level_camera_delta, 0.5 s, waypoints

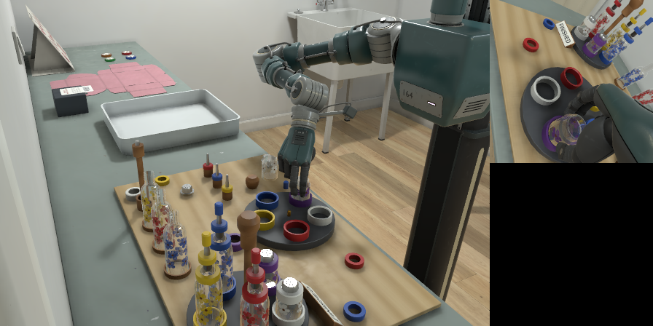R 138 546 918, 1 100 0, -33 0 -94, 37, tips 15 19 124, 24 71 125, 6 71 125, -10 43 55, -22 42 51. Base. Camera 621, 0 47 88, 100 0 0

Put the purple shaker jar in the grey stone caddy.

R500499500500500500515t500493500i500508500m500509500r500499502l500499501 B500500500
